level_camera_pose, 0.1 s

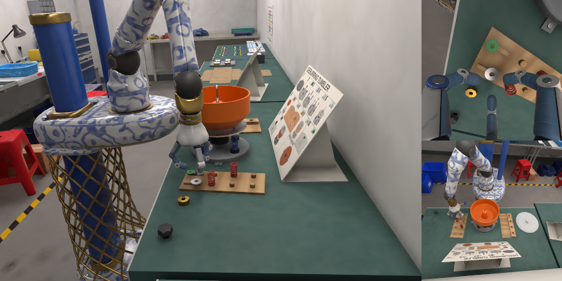R -71 446 809, -1 100 0, 99 1 -17, 43, tips 0 -30 133, 26 15 133, -26 15 132. Base. Camera 506, -2 40 91, 100 6 0
R482611452499600500599501483043t500500500i500500500m500500500 B500500500

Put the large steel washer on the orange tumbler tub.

R482615452500600500599500483044i501500500
